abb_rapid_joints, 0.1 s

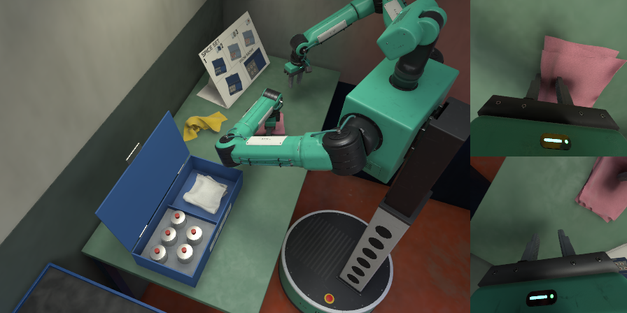R joints 98 45 -122 105 -91 63 -106, 553 -249 978, -1 0 -100, 26 96 0, 38. L joints 61 16 -91 91 -120 79 119, 521 -19 863, 4 -4 -100, 66 -75 5, 29. Torso joints 762. Base. Camera -140 946 2135, 41 -46 -78, -75 -66 -1
T_ROB_R: MoveAbsJ [98.2,45.1,-121.9,105.2,-90.7,63.4,-106.1], vmax, fine, tool0;
T_ROB_R: g_MoveTo 37.9;
T_ROB_L: MoveAbsJ [61.4,16.0,-91.3,90.9,-119.6,79.1,119.2], vmax, fine, tool0;
T_ROB_L: g_MoveTo 29.5;
Set_torso [762.4];
Set_base [0.0,0.0,0.0];

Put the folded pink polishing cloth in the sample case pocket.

T_ROB_R: MoveAbsJ [98.2,45.1,-121.9,105.1,-90.6,63.4,-106.2], vmax, fine, tool0;
T_ROB_L: MoveAbsJ [61.1,15.8,-91.4,90.4,-120.2,78.3,119.1], vmax, fine, tool0;
T_ROB_L: g_MoveTo 25.5;
Set_base [0.1,-0.1,0.0];
